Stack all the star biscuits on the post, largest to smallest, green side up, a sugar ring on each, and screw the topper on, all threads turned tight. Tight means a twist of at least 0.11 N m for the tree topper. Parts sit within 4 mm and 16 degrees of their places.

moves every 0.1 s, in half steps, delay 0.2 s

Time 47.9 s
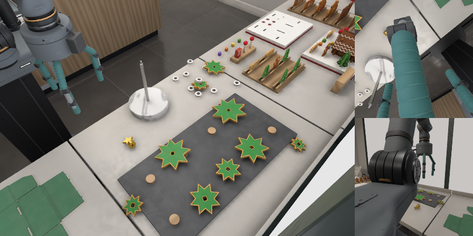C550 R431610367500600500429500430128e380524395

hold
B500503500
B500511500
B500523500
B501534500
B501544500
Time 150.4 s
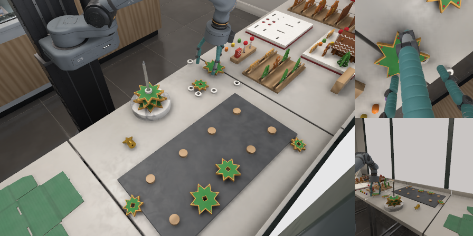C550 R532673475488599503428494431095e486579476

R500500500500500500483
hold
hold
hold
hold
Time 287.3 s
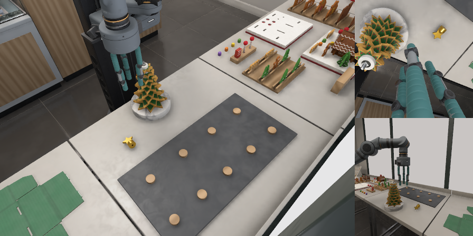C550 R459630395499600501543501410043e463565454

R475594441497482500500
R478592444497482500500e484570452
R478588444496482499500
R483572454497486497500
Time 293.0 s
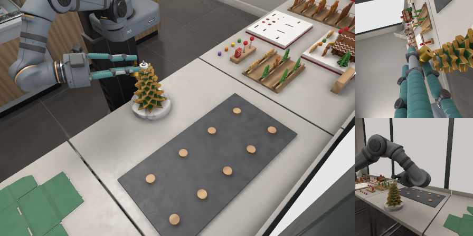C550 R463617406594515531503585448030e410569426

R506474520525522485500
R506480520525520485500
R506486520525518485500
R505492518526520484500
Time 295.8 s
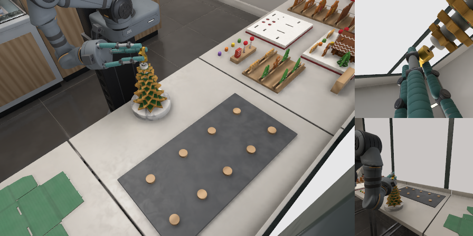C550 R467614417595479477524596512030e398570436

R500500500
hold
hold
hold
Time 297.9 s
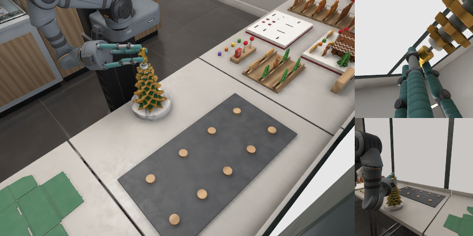C550 R467615417595479477524596512030e397571436

R503510500
R501506501
R501504501
R500500500
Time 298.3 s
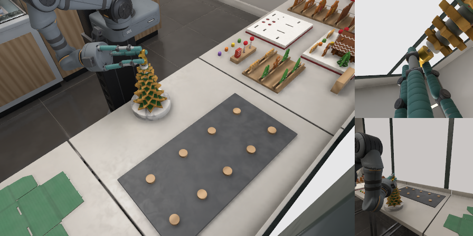C550 R467617417595479477524596512030e396573435

hold
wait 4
R501500501501500499515
hold
hold
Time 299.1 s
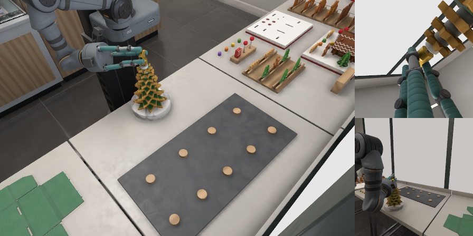C550 R467617417595480477524596512030e396573435

R500500500
hold
hold
R493500502500500503511
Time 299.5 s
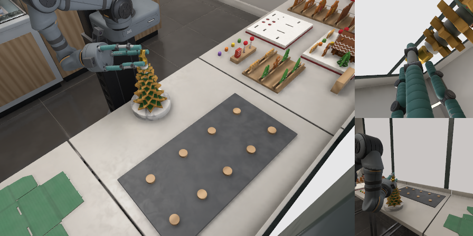C550 R467617418595479477524596512045e396573435

R468504508500498508500
R448504515499494516500
R461494510498492526500
R487486505496490534500
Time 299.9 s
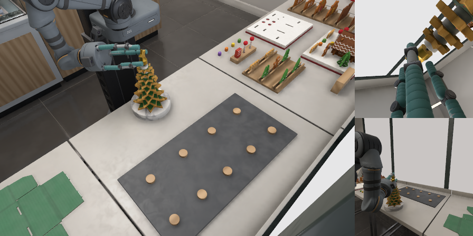C550 R464617418596482477521597513049e394572437

R503484503496490537500
R503484503497490535500
R499482501496492534500
R500482500496492534500
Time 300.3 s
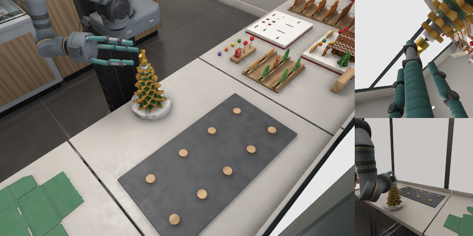C550 R459615420599505484497599511056e400556447

R501482501497490535500
R500482500497490535500
R497484500497490533500
R499484501497490533500
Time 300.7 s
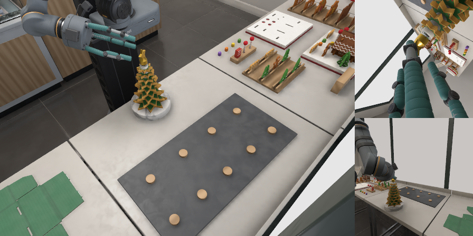C550 R459610420593535491465593506056e418542460

R500484500497490535500
R501484499497490535500
R501486496496490534500
R501490496496490534500
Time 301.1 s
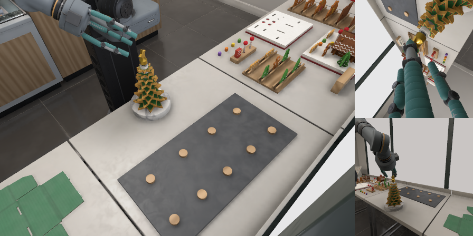C550 R458607420583556496444583501056e426538466

R503492494497492535500
R505492491497492535500
R507494490497490535500
R505498488497490535500
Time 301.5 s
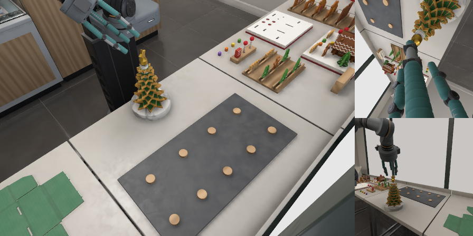C550 R459604419561579500421561494056e437537473

R508500486496490534500
R511500485496490534500
R511500485497490535500
R509502484497490535500
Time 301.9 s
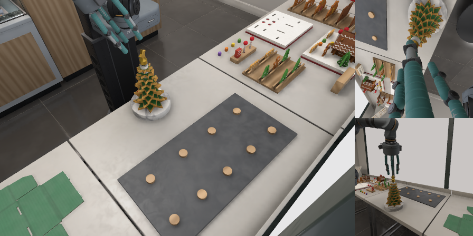C550 R460604416541591501410541487056e442537473

R511504483497490535500
R511508485496492534500
R508528488495494526500
R504546493498494517500
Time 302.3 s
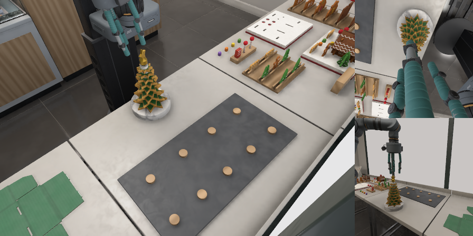C550 R463604412511599501403511478056e452538470

R500546497
R501534499499500501500
R500518500
hold
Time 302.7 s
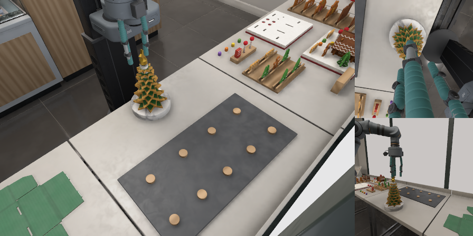C550 R464612411500600500403500475056e456539469

hold
hold
R490498493
R481498488
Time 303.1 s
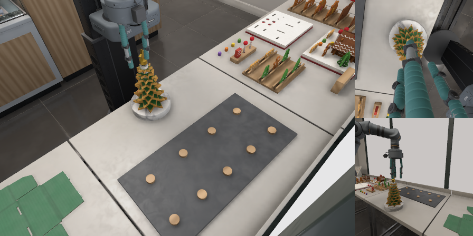C550 R464614411500600499403500475056e456539470

R469498493
R461500504
R463500523
R473500535
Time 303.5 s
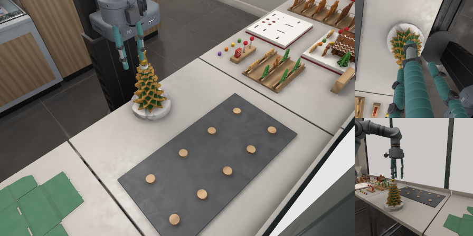C550 R459614409500600499403500475057e454539468

R492500541
R510500542
R529500533
R542500520
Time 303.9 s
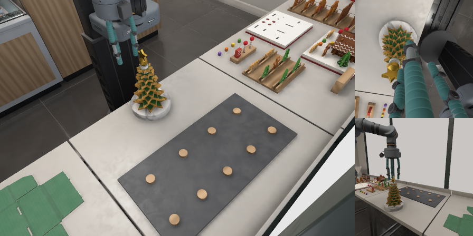C550 R455614418500600499403500475056e453536478

R544500500
R540500480
R527502465
R511502456
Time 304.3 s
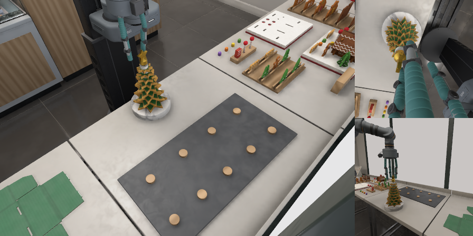C550 R463614419500600499403499475055e455536479

R490500458
R473500464
R461500480
R456500497
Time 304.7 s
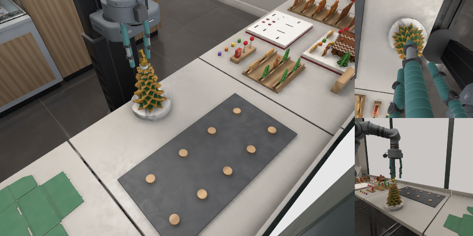C550 R463614410500600500403500475057e456539469

R460500517
R469500531
R487500540
R506500544
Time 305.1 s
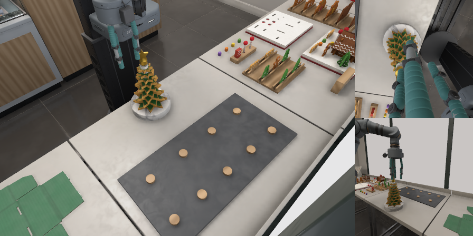C550 R455614412500600499403500475056e453538470

R525500537
R538500524
R544500506
R542500487
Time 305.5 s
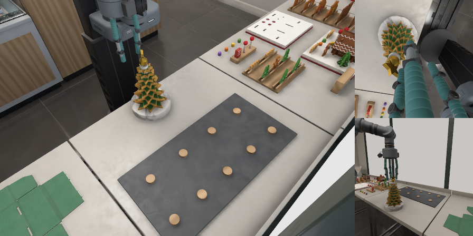C550 R458614420500600499403500475056e453536479

R531500469
R517502458
R496502455
R477502460
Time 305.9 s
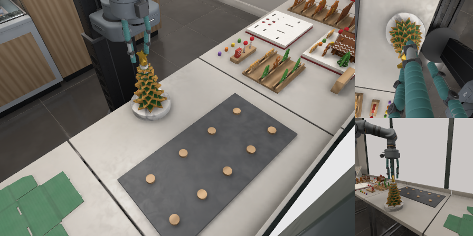C550 R466614415500600500403500475056e457538473

R462500476
R457498493
R459498511
R466500528
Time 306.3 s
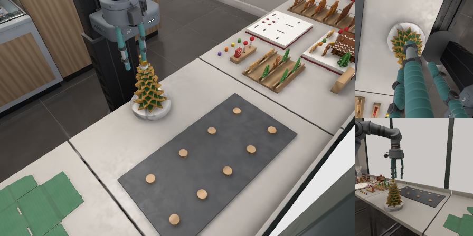C550 R460615409500600500403500475057e455539468

R480500539
R500500544
R521500539e518496533
R536500528
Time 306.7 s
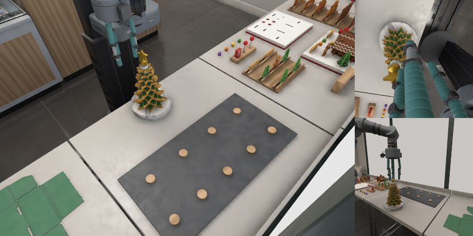C550 R454615415500600499403500475056e452537474

R544500511
R542500493
R533502473
R521502460
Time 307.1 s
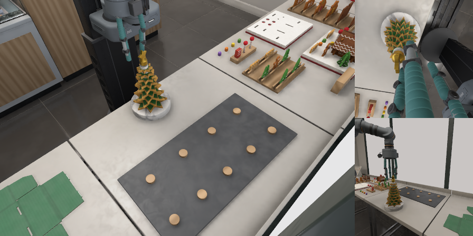C550 R462614420500600499403500475055e456536479

R501500455
R483500457
R466500471
R458500486
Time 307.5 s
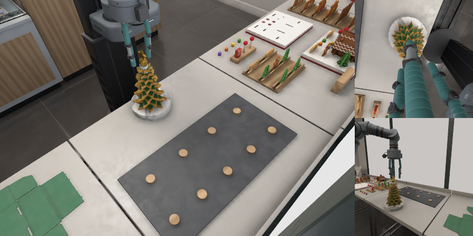C550 R465615412500600500403500475056e457538472

R465500500
R476500508
R489500509
hold
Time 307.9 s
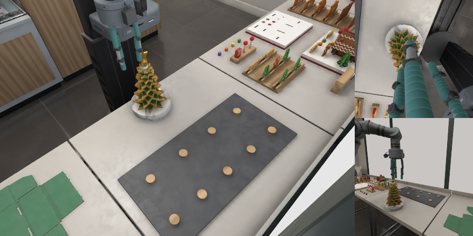C550 R457615410500600499403500475056e454539468

R500500500
hold
R499500501
R493500507
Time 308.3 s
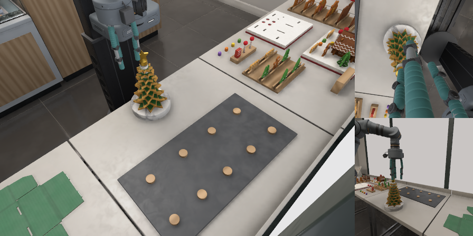C550 R456615410500600499403500475056e453538470

R486500515
R487500526
R494500536
R508500538
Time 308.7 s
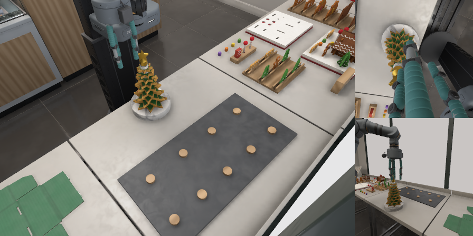C550 R455615412500600499403500475056e453538471

R521500533
R532500522
R539500509
R538500494
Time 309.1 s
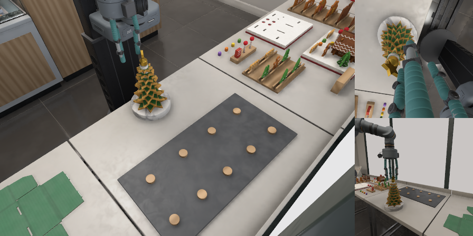C550 R458615420500600499403500475056e455536479

R535500483
R522500479
R512502481
R515506490
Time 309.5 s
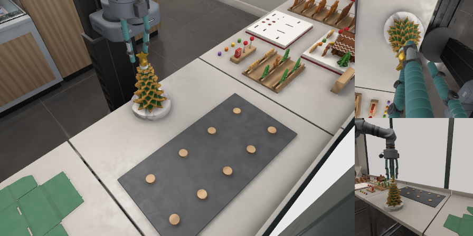C550 R465615418500600499403500475055e457537476

R521510501
R517520505
R506528503
R499526499
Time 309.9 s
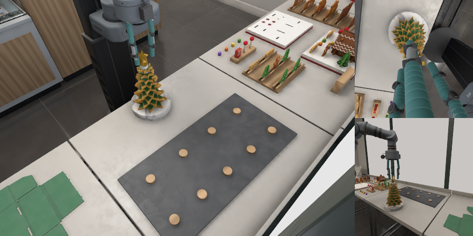C550 R468617417500600499403500475056e458538475

R499516499
hold
hold
hold
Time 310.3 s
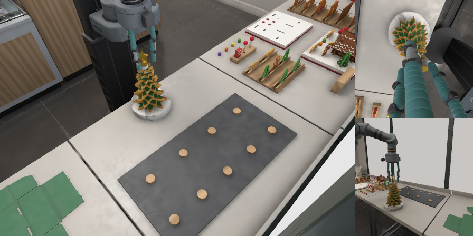C550 R469621417500600499403500475056e459538475

hold
R500500500500500500475
hold
hold
hold
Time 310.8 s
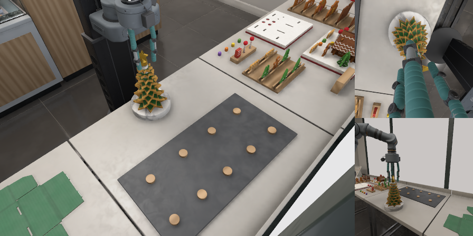C550 R469621417500600499403500475053e459538475

hold
hold
R500500500500512500500
R500500500500532500500
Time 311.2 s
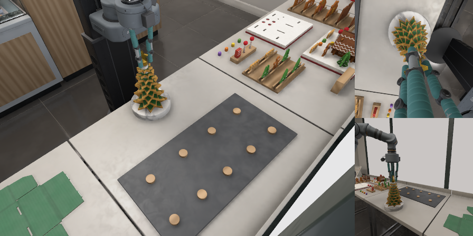C550 R469621417500600499403500475031e459538475

R500500500500554500500
R500500500500572500500
R500500500500582500500
R500500497500586500500
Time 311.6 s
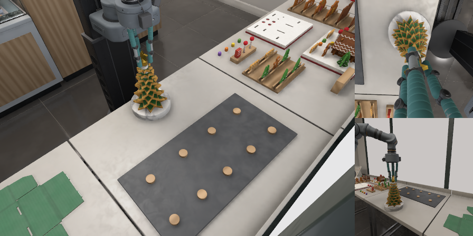C550 R469621417500600499400500498031e460538475

R500500497500576500500
R500500500500558500500
R500500500500538500500
hold
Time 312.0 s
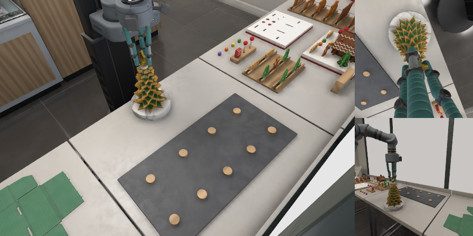C550 R469621417500600499417500556031e461539475

hold
R500500500500500500500
R500500500500500500491
hold
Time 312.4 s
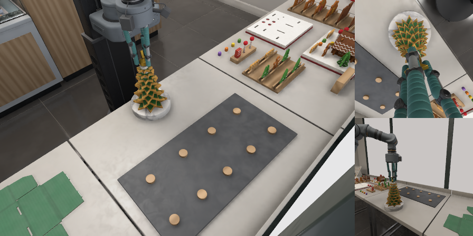C550 R469621417500600500428500569031e462539475

hold
hold
hold
R500500500501500499493
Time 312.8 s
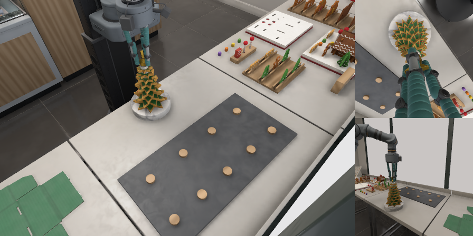C550 R469621417500600499428500569027e462539475

R500500500501500499504
hold
hold
hold
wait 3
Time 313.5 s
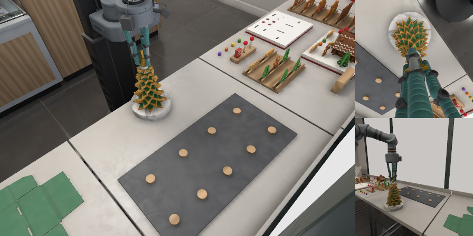C550 R469621417499600499428500569026e462539475

R500500503
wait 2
R500500503500516497500
R500500503500530497500
R501500501501534499500
R501500501501536499500
R500500500500536497500
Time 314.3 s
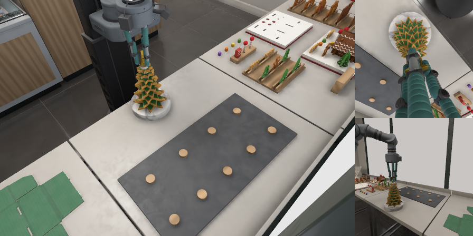C550 R469621417499600499438500579026e462539475

R500500500500534497500
R500500500500528497500
R501500501500522497500
R501500501500516497500
